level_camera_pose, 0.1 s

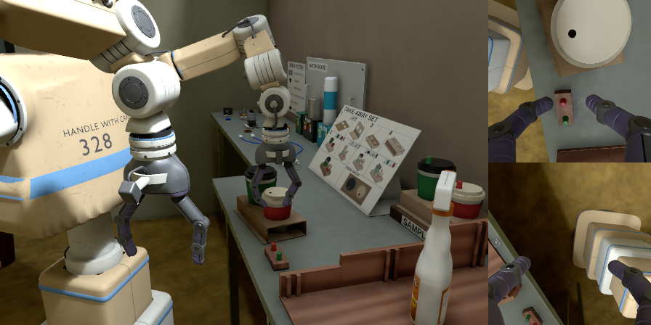R -124 296 512, 0 100 1, -97 0 24, 88, tips 0 -53 146, 0 52 146. L 64 371 859, 0 100 0, 99 0 16, 36, tips 0 26 146, 0 -26 146. Base. Camera 487, -1 30 95, 100 2 0
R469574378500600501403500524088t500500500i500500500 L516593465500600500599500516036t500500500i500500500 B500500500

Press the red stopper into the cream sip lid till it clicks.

R468574366500600501403500524088 L515599455500600500599500516031t500498500i500505499
